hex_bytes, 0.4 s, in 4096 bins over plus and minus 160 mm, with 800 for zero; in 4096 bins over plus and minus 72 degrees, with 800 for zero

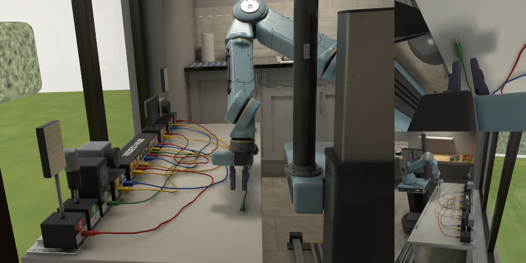R 93 407 944, -6 98 -20, -98 -1 22, 18. Base. Camera 469, -2 26 97, 100 6 0

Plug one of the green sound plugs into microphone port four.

8137C78BD8078027E9C0C800800800
